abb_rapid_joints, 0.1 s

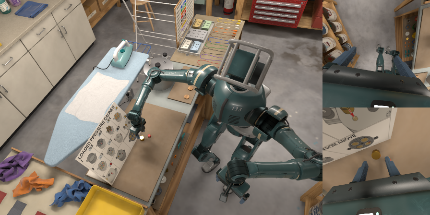R joints 69 63 -81 90 -100 81 -81, 470 -377 87, 0 0 -100, -95 -31 1, 50. L joints 138 50 -116 91 -60 102 -142, 440 288 422, -1 0 -100, 0 -100 0, 110. Torso joints 387. Base. Camera 773 409 1409, -33 -51 -79, -76 65 -11
T_ROB_R: MoveAbsJ [69.2,62.9,-81.1,90.5,-99.6,80.7,-80.6], vmax, fine, tool0;
T_ROB_R: g_MoveTo 49.9;
T_ROB_L: MoveAbsJ [138.0,49.5,-115.5,90.9,-59.9,102.5,-142.2], vmax, fine, tool0;
T_ROB_L: g_MoveTo 110.0;
Set_torso [387.4];
Set_base [0.0,0.0,0.0];

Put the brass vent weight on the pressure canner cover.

T_ROB_R: MoveAbsJ [67.8,62.4,-81.6,89.8,-100.6,78.6,-81.6], vmax, fine, tool0;
Set_base [-0.1,0.0,0.0];
